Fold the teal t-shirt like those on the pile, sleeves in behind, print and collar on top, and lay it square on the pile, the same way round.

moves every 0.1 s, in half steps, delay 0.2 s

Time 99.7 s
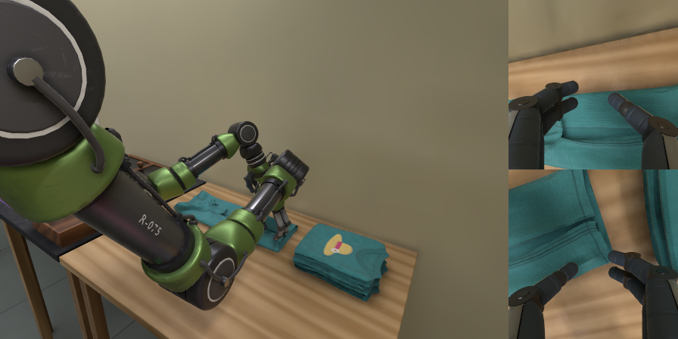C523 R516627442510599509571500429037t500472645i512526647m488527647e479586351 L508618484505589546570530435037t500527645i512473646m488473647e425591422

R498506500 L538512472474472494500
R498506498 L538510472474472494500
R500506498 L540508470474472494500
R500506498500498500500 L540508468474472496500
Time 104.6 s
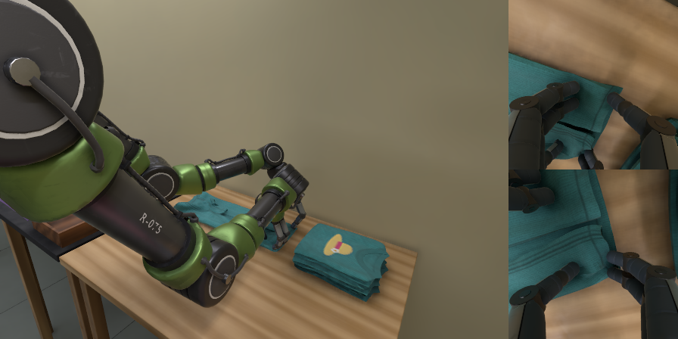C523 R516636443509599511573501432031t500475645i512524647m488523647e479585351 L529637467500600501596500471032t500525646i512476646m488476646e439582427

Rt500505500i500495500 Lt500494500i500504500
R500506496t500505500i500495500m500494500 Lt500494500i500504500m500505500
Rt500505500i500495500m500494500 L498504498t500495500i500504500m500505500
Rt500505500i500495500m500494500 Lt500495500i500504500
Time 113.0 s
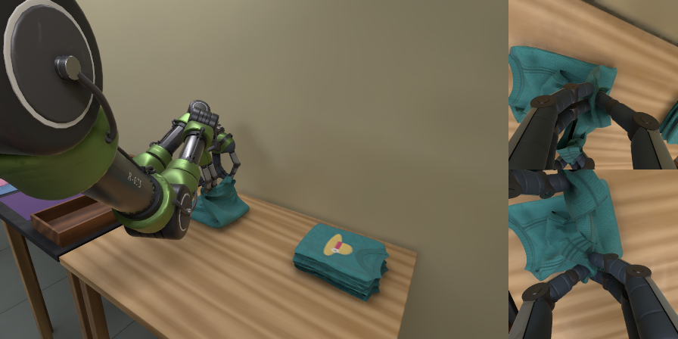C523 R464610474522597508574489434000t500488644i512503646m488501647e458573373 L479610498519598493592479466000t500509645i512492647m488492646e413589437

R458530522 L458532522498500492500
R460532522 L460532522498500492500
R460534522 L460532522498500492500
R460534520 L460534522498500494500
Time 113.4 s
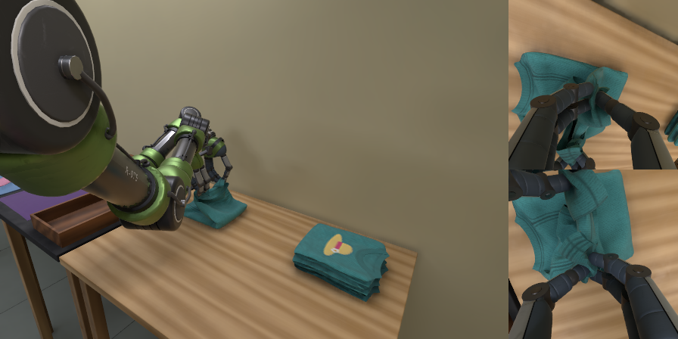C523 R458615478523597508574488434000t500488644i512503646m488501647e455571376 L472615502523597491591475467000t500509645i512492647m488492646e409590437

R462532520502500498500 L462534520498500494500
R464532518 L464534520498500494500
R468528516 L468530516498500494500
R472528514500500498500 L470528516498500494500
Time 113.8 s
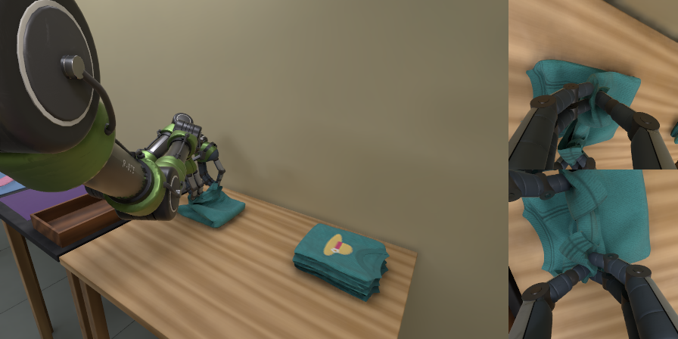C523 R451621482524597508574487434000t500488644i512503646m488501647e452567379 L466621506527596490590471467000t500509645i512492647m488492646e406590438

R476524512 L474524512498500494500
R478522510 L478520510
R482518506 L482518508500500496500
R486514504 L486514506
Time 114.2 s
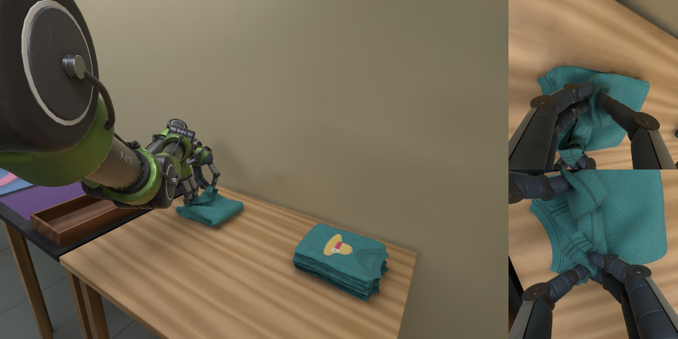C523 R447625485525597508574486434000t500488644i512503646m488501647e450563382 L461625509530595489589468467000t500509645i512492647m488492646e403590439

R490508502 L490508504500500498500
hold
hold
hold
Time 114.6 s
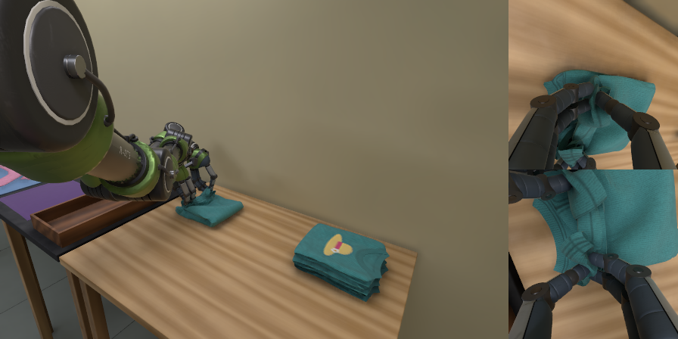C523 R445628486525597508574486434000t500488644i512503646m488501647e448560384 L459628510532594488588466467000t500509645i512492647m488492646e402590439

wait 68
R504492492 L504494496
R510486490 L508488492
R516480486 L512482488
R522476484498500500500 L516478486
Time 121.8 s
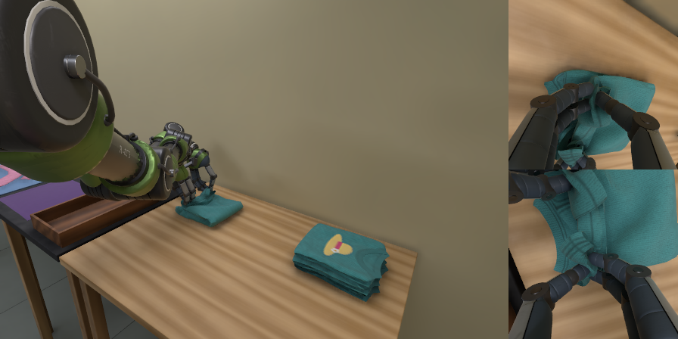C523 R445628486525597508574487434000t500488644i512503646m488501647e448560384 L459628510532594488588466467000t500509645i512492647m488492646e402590440

R524476482 L520478484500500498500
R526478480496500498500 L522480484
R524482482 L520484486
R522488482 L518486488
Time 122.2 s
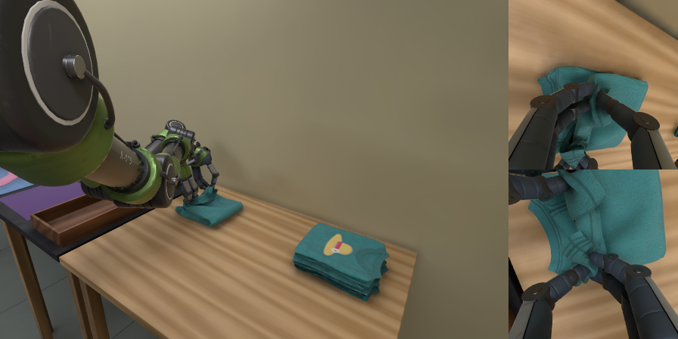C523 R448625484525597507574486434000t500488644i512503646m488501647e450563382 L461625509532594488588466468000t500509645i512492647m488492646e403590439

R520492486498502498500 L512492490
R516494488498502496500 L510496492
R512500490496502496500 L506502494
R506508492 L504508496
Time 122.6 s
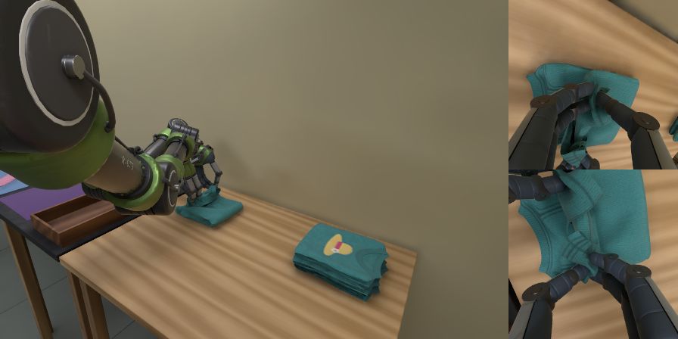C523 R451623482526596506574485434000t500488644i512503646m488501647e451566380 L465623507532594488588466468000t500509645i512492647m488492646e404591438

R504518494498500496500 L502516496
R502522496500500494500 L500520496
R502524496500500494500 L500520496
R500520496 L500516496
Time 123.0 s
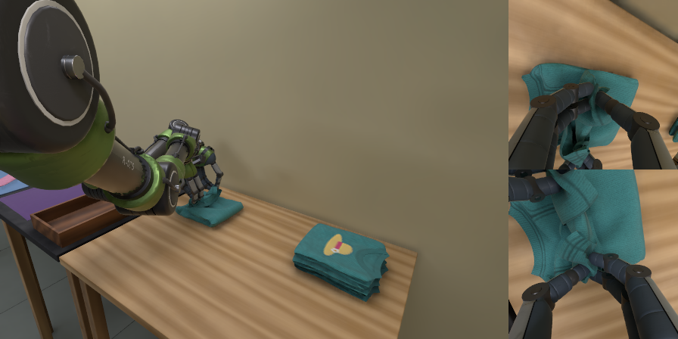C523 R453624481527596504573482434000t500488644i512503646m488501647e451565380 L465624506532594488588465468000t500509645i512492647m488492646e404591438

R500512496 L500510498
hold
hold
hold
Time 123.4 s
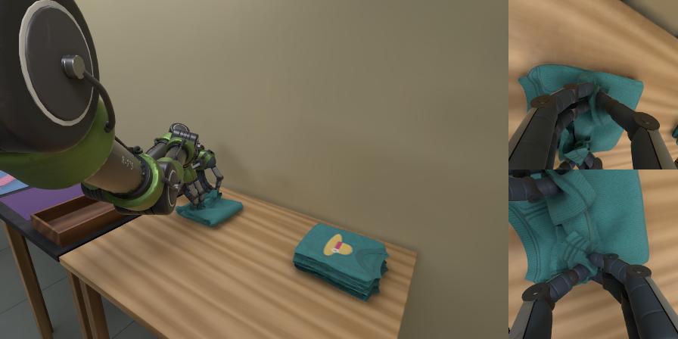C523 R453628481530595504572480434000t500488644i512503646m488501647e451565380 L465628506532594488588465468000t500509645i512492647m488492646e404591437

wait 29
R502494496 L502492496
R506488494 L506486492500500502500
R510480492 L512478490502500504500
R512474488500500502500 L516474488502500506500
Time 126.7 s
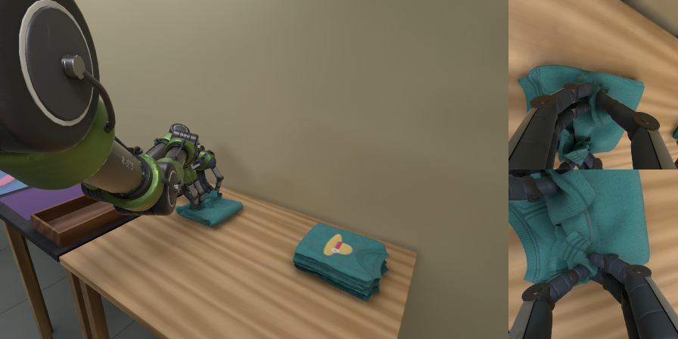C523 R454628481530595504572480434000t500488644i512503646m488501647e451566380 L466628506532594488588465468000t500509645i512492647m488492646e404591437

R516468488 L520468486502500506500
R518466486500500504500 L522464484502500506500
R522460484502500504500 L526458482504500506500
R524458482502500504500 L528456480504500508500
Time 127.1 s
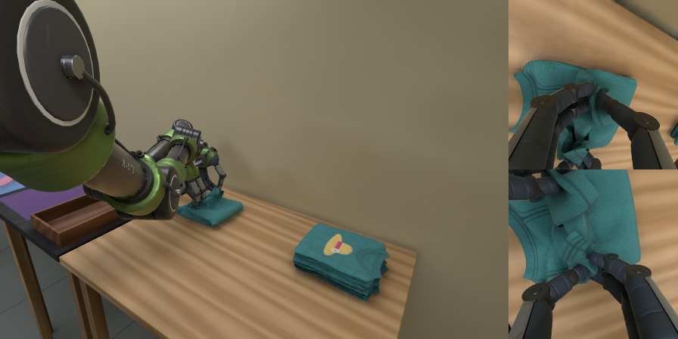C523 R456624479529596504572481434000t500488644i512503646m488501647e452567379 L468624505530595489589468467000t500509645i512492647m488492646e405591437

R528456480 L530456478504500508500
R528458480500500504500 L534458478502500508500
R530460480 L534460478502500508500
R532462478500500504500 L536462476502500506500
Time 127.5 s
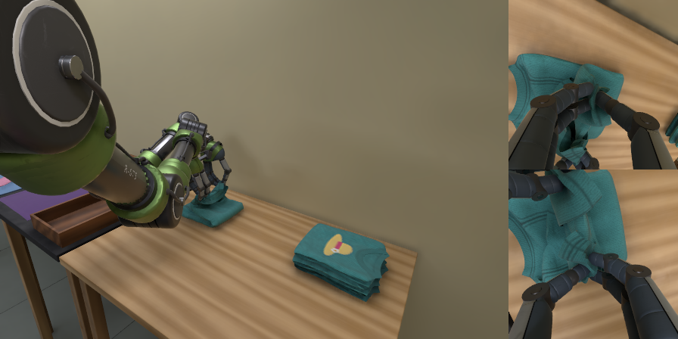C523 R460617477527596505573483434000t500488644i512503646m488501647e454570376 L473617502525596491590473467000t500509645i512492647m488492646e408591437

R536464474502500502500 L538462474502500506500
R540462472502500502500 L544462471504500506500
R542462470 L548462467504500508500
R546462467502500502500 L550462467504500508500
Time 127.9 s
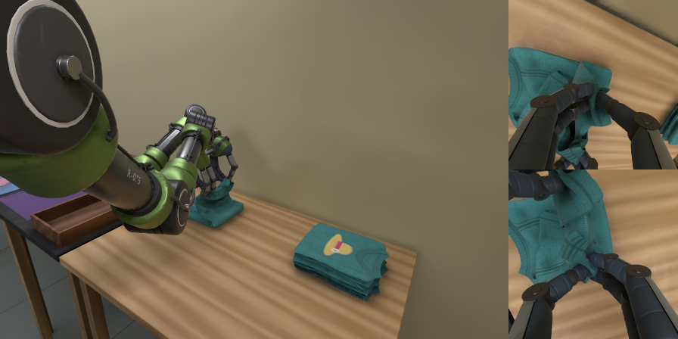C523 R465611474525597506573485433000t500488644i512503646m488501647e457572374 L478611498522597492591477467000t500509645i512492647m488492646e411590437

R546466467 L550464465502500508500
R544468467502500502500 L548466467502500508500
R542470470 L544470469502500506500
R536474472 L538472474502500506500
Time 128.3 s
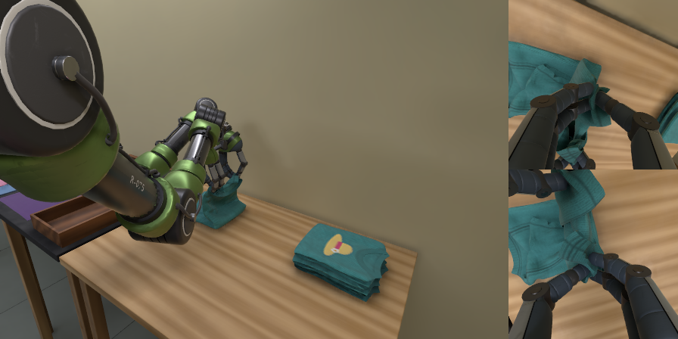C523 R472606469524597507573486433000t500488644i512503646m488501647e460574372 L486606494517598494592482466000t500509645i512492647m488492646e416588437

R530478476 L530478478502500504500
R522484484500498502500 L522484484
R512490490
R502500498500500500500 L500498496
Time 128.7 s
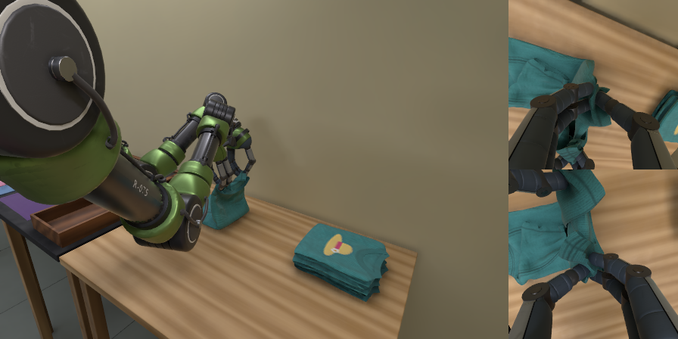C523 R478602465524597507573487433000t500488644i512503646m488501647e463576370 L492602490514599495593485466000t500509645i512492647m488492646e420587437

R490506504 L490506504500500498500
R480514508 L480514508
R472520512 L472522514498500496500
R468526516498500498500 L466526516498500494500
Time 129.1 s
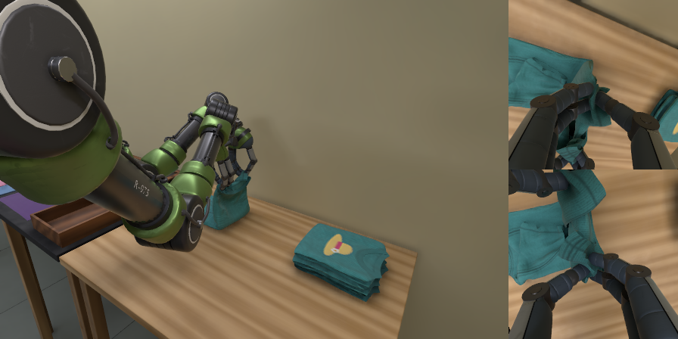C523 R478602465523597507574487434000t500488644i512503646m488501647e464576369 L493602490514599495593485466000t500509645i512492647m488492646e421587437

R464530518 L462530518498500492500
R462534520 L460532520498500492500
R462534520500500498500 L460534520498500492500
R462534520500500498500 L460534522498500492500
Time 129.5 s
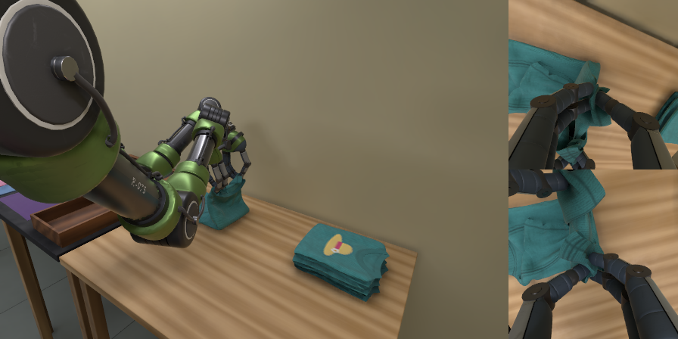C523 R473606468524597506574486434000t500488644i512503646m488501647e462575371 L488607493517598494592482466000t500509645i512492647m488492646e417588436

R464532520500500498500 L460534520498500492500
R466530518498502498500 L462530518498500492500
R468528516 L466528518498500492500
R470528516500500498500 L468528516498500492500
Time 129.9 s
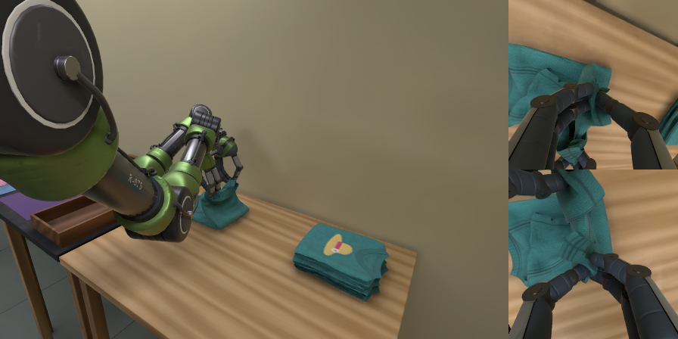C523 R467612472525597506573485434000t500488644i512503646m488501647e459574372 L481612497522597492591477466000t500509645i512492647m488492646e413590436

R472528514500500498500 L470528516498500494500
R472528514500500496500 L470528514498500494500
R472526514 L470528516498500492500
R472528514500500496500 L470526516498500492500
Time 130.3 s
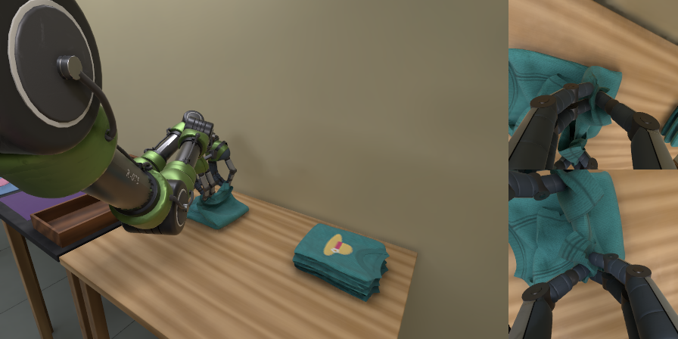C523 R463617475526596505573483433000t500488644i512503646m488501647e456572374 L476617500525596491590473467000t500509645i512492647m488492646e409591436

R472528514 L468526516498500492500
R472526514500500498500 L470526514498500492500
R474524512500500498500 L472526514498500492500
R478522510500500496500 L476524512498500494500
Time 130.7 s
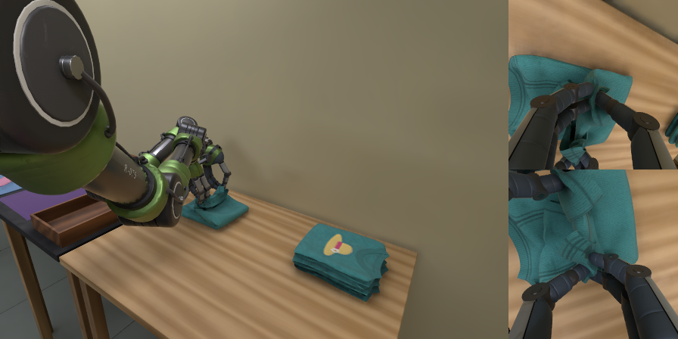C523 R458622478528596504572482433000t500488644i512503646m488501647e454569377 L472622503530595489589468467000t500509645i512492647m488492646e407591436

R480520508 L478520510498500494500
R482516508500502498500 L482516508498500496500
R486514506 L484514506498500496500
R488512504 L488510506498500496500
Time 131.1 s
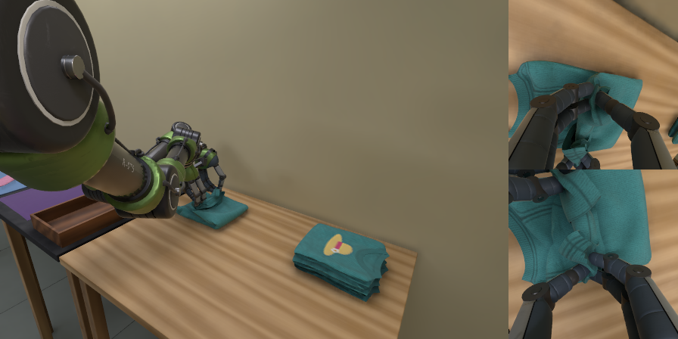C523 R455626480530595504572480433000t500488644i512503646m488501647e452567379 L468626505533594488588465468000t500509645i512492647m488492646e404591436

L492506502
L496502500
hold
hold
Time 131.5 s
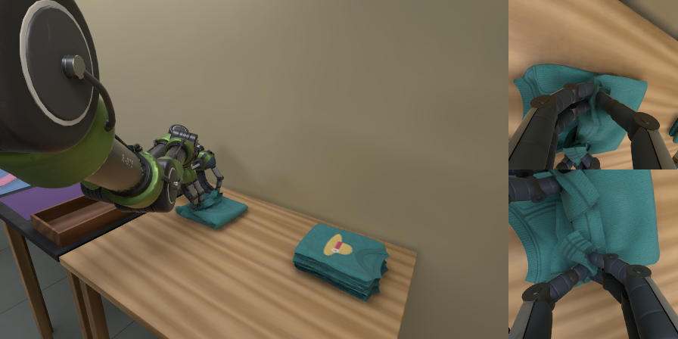C523 R453628481530595503571480433000t500488644i512503646m488501647e451564381 L466628506535593487587463468000t500509645i512492647m488492646e403591437

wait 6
R500498498500500498500
hold
hold
hold
hold
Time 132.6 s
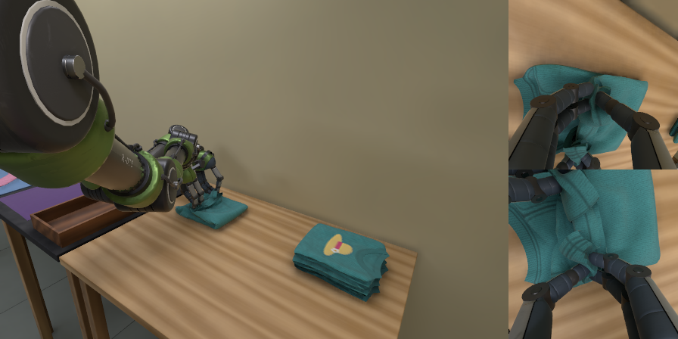C523 R453628481531595503571479433000t500488644i512503646m488501647e450564381 L466628506535593487587463468000t500509645i512492647m488492646e403591437

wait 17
Rt500522489m500481489 Lt500476486
Rt500513494i500493495m500492494 Lt500486491i500510494m500510494
Rt500496499i500511499m500513499 Lt500505498i500493499m500492499
Rt500483501i500519500m500527500 Lt500519500i500480500m500480500
Rt500479503i500523501m500527501 Lt500522501i500478501m500478501
Ri500522502m500522501 Lt500519502i500482501m500482501
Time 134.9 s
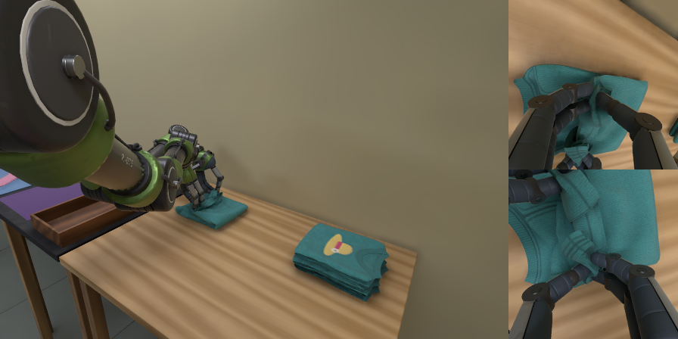C523 R453628481531595503571479433001t500488643i512507645m488505645e450564381 L466628506535593487587463468004t500511643i512490645m488490645e403591437

Rt500493501i500512501m500510500 Lt500508500i500492500m500492500
Rm500503500 Lt500502500m500498500
hold
hold
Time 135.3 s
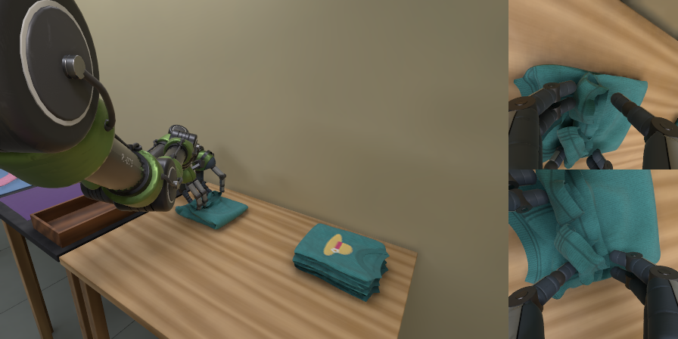C523 R453628481531595503571479433043t500469646i512529647m488529647e450564381 L466628506535593487587463468043t500531645i512471646m488470646e403591437

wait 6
R500496496502498504500 L500498496502500506500
R500496496506496508500 L502496496504500512500
R502496494510496514500 L504496494508500520500
R502496494512496518500 L506496492510500524500
R504494496514494520500 L506498492512500528500
R502496496514494520500 L504498492512500530500
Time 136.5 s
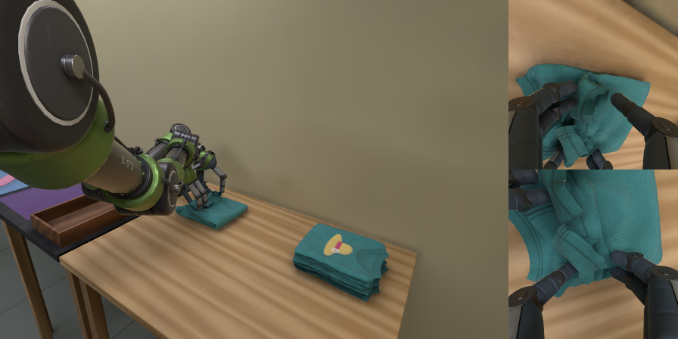C523 R453628481527596506573483433043t500470646i512530647m488529647e451566379 L466628506530595489589468467043t500531645i512471646m488471646e404591437

R500496496514494520500 L504498494510500528500
R500496496514494518500 L502496494510500524500
R500496496512496516500 L502498494508500520500
R500498496512496514500 L500498496506500516500
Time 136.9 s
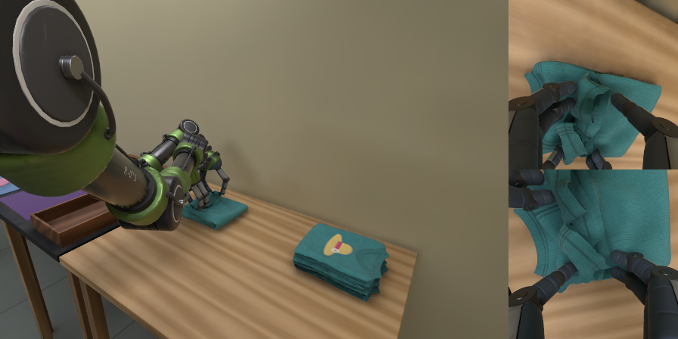C523 R453627481516598514576496435043t500470646i512530647m488529647e454571375 L467628505515599495593484466043t500531645i512471646m488471646e407591436

R498498498510496512500 L496498498504500512500
R494500502508498510500 L492498502502500508500
R488498506508498510500 L488500504502500506500
R482500508506498508500 L482500508502500506500
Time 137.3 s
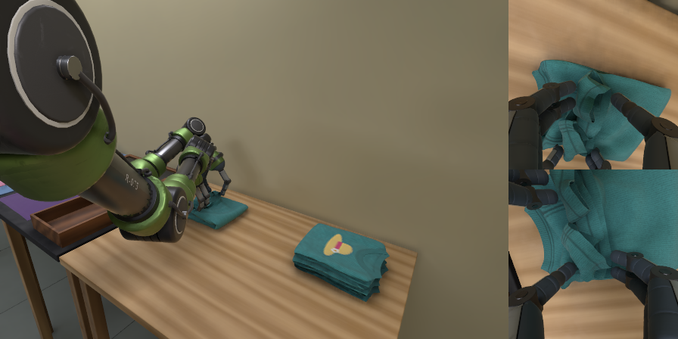C523 R453627481508598520577507437043t500470646i512530647m488529647e457574372 L466628505505600498594495466043t500531645i512471646m488471646e409591436

R478498510506498508500 L476502510
R476498512506498506500 L474500512502500504500
R474498514506498506500 L472500512
R472498512 L472500514
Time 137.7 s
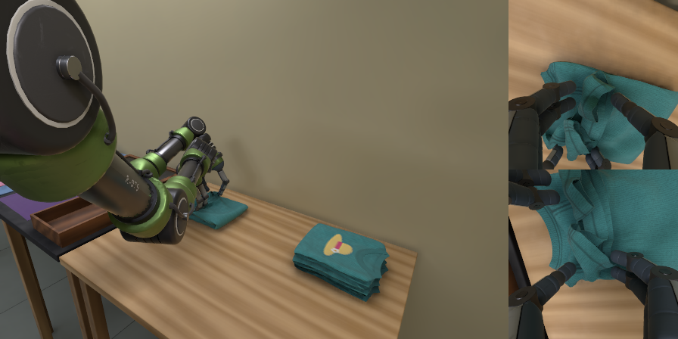C523 R451628483503597524578513438043t500470646i512530647m488529647e457575372 L464628506502600499594498465043t500531645i512471646m488471646e409590437

R472498512 L472500514502500502500
R472496512502500502500 L472498514
R474498512 L472498514
R472496512 L470498514
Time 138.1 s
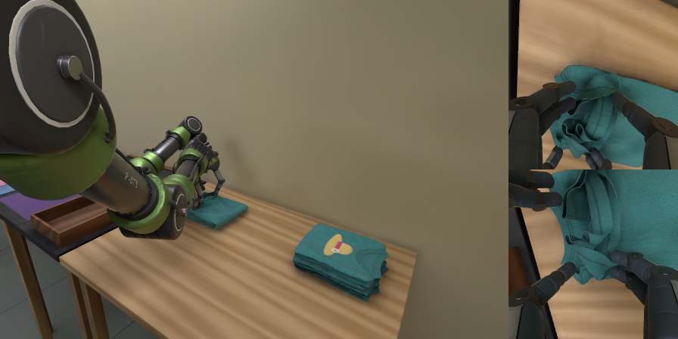C523 R446627485500596526578516439043t500470646i512530647m488529647e456573373 L460629509501600500594499466043t500531645i512471646m488471646e408590438

R472498514 L470498514
R470496514 L472496516
R472498512 L472496516
R472496512 L474496516
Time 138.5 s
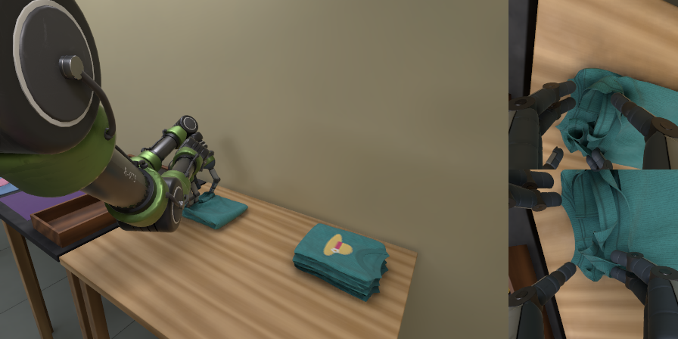C523 R442627488500596527578517439043t500470646i512530647m488529647e454571376 L455629512500600500594500465043t500531645i512471646m488471646e407590439

R476496510 L476496512
R480496508 L478494510
R484492506 L482492508
R488490502 L488490504
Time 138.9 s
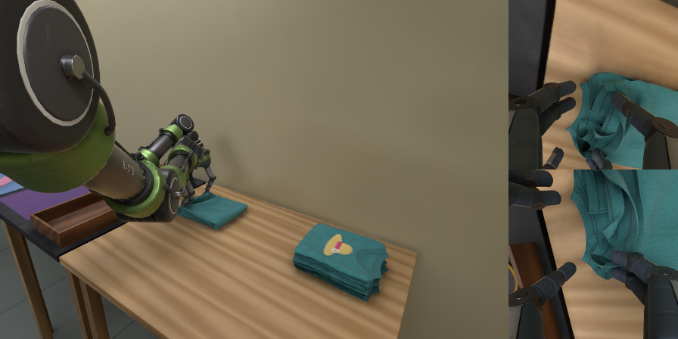C523 R438627490500596527577517439043t500470646i512530647m488529647e452568378 L451629515500600500594500465043t500531645i512471646m488471646e405589440

R492484500 L490482502
R494478498 L492476502
R496470498 L494468500
R496468498 L494464500
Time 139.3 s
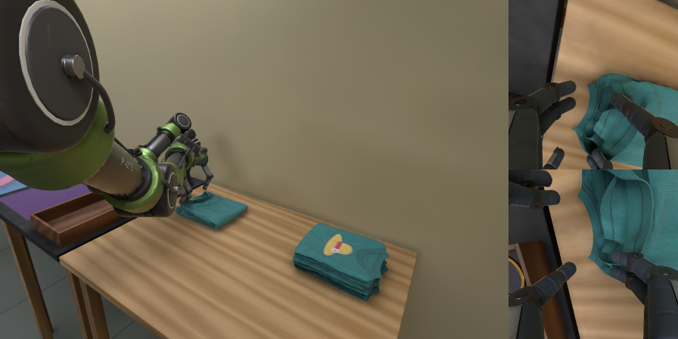C523 R435626492500596527577517439043t500470646i512530647m488529647e451566379 L448627516500600500594500465043t500531645i512471646m488471646e405589441

R498470498 L496466500
R498476496 L498472500
hold
R500492496 L500490498
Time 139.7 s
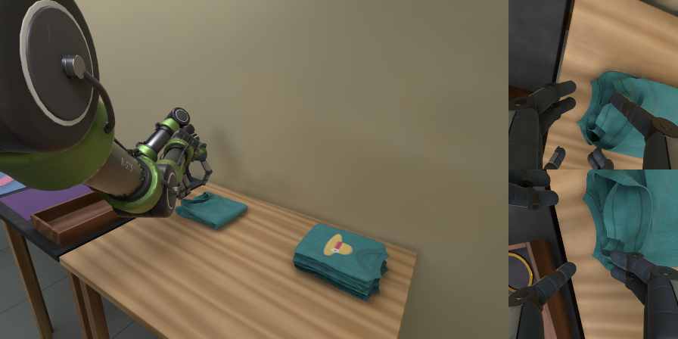C523 R435622492500596527577517439043t500470646i512530647m488529647e451566379 L447623516500600501594500465043t500531645i512471646m488471646e405588442

hold
hold
hold
R506496494t500503500i500496500m500497500 L504496494t500497500i500504500m500503500
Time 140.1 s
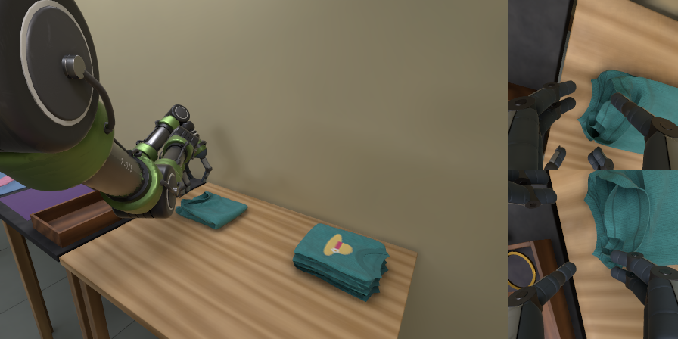C523 R435620492500596527577517439043t500470646i512530647m488529647e451567379 L447621517500600500594500465043t500531645i512471646m488471646e405588443

R512492488500498500500t500505499i500496499m500496499 L510492490i500502500m500502500
R522490482t500503500i500497500m500497500 L520490484t500489497i500508498m500508498
R528486478t500506499i500496499m500495499 L528486480500502502500t500498500i500501500m500502500
R534486474500498498500t500500501i500501500m500501500 L536486476500504502500t500492498i500507499m500507499
R540484472t500499500i500500501m500500501 L544484471500504502500t500503502i500498501m500498501
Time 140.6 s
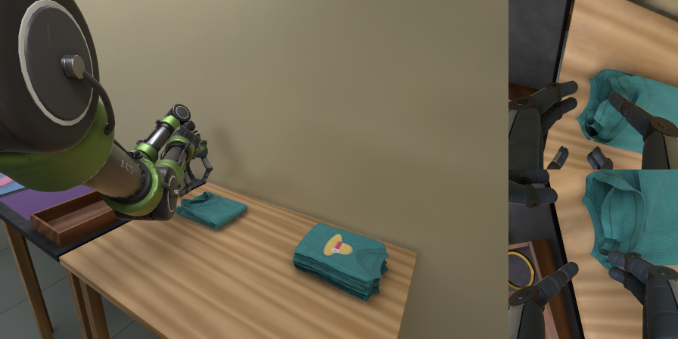C523 R436620491499596527578517440036t500473645i512526646m488526646e451568378 L449620516500600501594500465037t500527645i512473646m488473646e405588443

R546486467500498498500i500501500m500501500 L550484467500504502500
R552486463498498498500 L556484463500504502500i500497501
R554490459498496498500 L560486461502506504500
R556490459 L564490461t500501500
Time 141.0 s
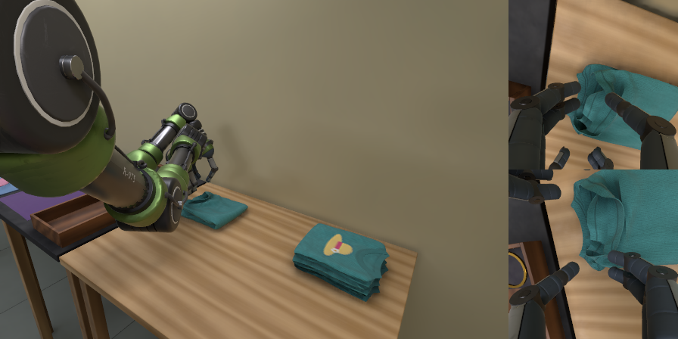C523 R442617487500596527579517440036t500473645i512526647m488526647e454572375 L455618512499600500593501464032t500525645i512476646m488476646e408588442

R558496459 L566494459502506504500
R558498459498498498500 L566498459
R560502459 L565500457502506504500
R560504459496498498500 L565502457
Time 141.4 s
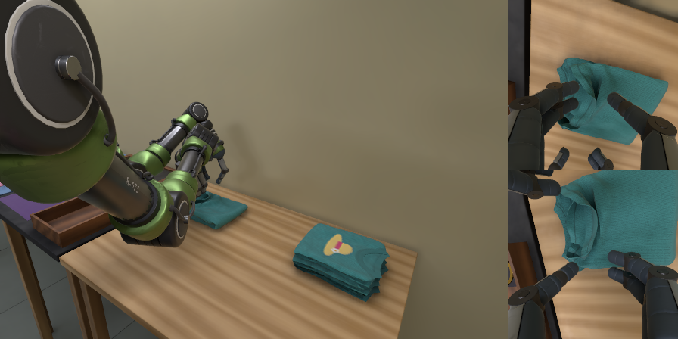C523 R451616481500597526580516442036t500473645i512526646m488525646e458576370 L465616506497600501592504461035t500527646i512474647m488474646e412588440

R560508459 L563506457502504504500
R558508459496500498500 L564508459502504504500
R556512459496500498500 L562510461502506504500
R552512463496500498500 L558512461502506504500
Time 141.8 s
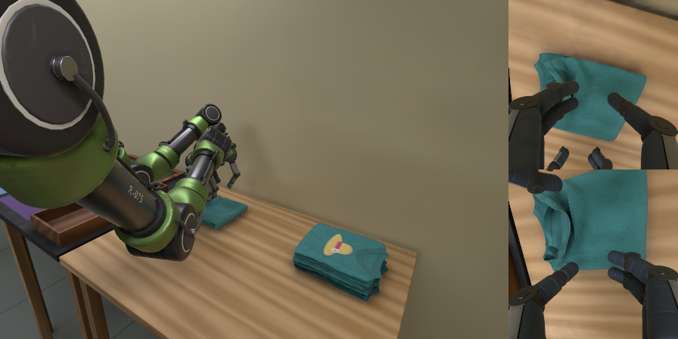C523 R461617475501597525580514442036t500473645i512526646m488525646e462579366 L476617500495600502591506459036t500527645i512474647m488474646e417588438

R546518467494498498500 L552518465502506504500
R540524472 L546524469504504504500
R534528476494498498500 L538528474502504504500
R528530480 L532528478502504502500
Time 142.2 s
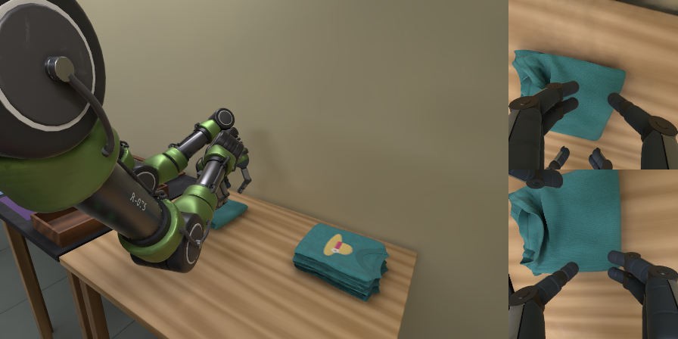C523 R470619469502597523581512442036t500473645i512526646m488525646e465581363 L485619494492600503589509456036t500527645i512474647m488474646e421587436

R522526484496500498500 L524526482502504502500
R516522486498500498500 L518522486
R510514490 L512514490502502502500
hold
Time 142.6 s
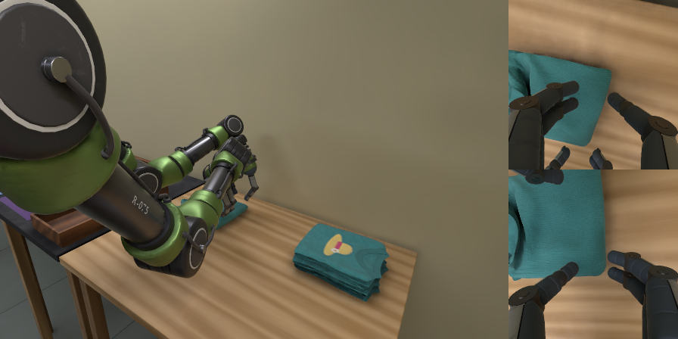C523 R475624466502598520581510442036t500473645i512526646m488525646e466582361 L491624491490599505588511454036t500527645i512474647m488474646e424587434

L502500496
hold
hold
R498506498 L500506498
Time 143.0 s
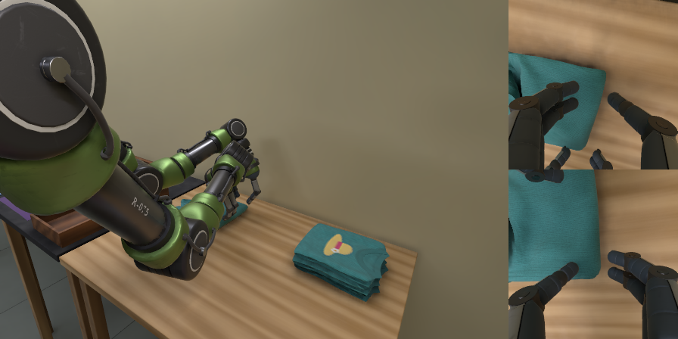C523 R476626465503598519581509442036t500473645i512526646m488525646e467583360 L493626490489599506588512453036t500527645i512474647m488474646e425587434

R498514496 L502514498
R498520496 L504520498
R500522496 L504522498
R500522498 L504522498
R500522496 L504522498
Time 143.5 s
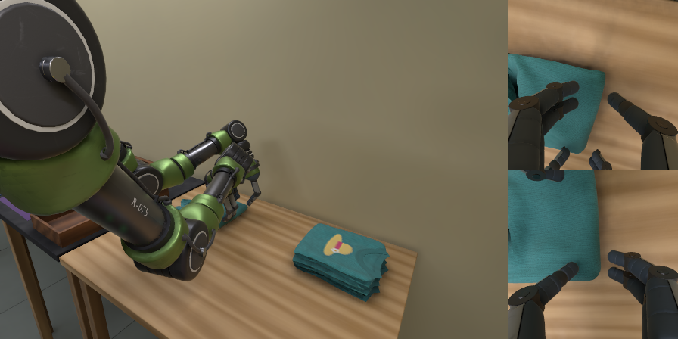C523 R476628465503598519581509442036t500473645i512526646m488525646e467583360 L493628490489599506588512453036t500527645i512474647m488474646e425587433

R498522498 L504522496
R498522496 L502520496
L502514496
hold
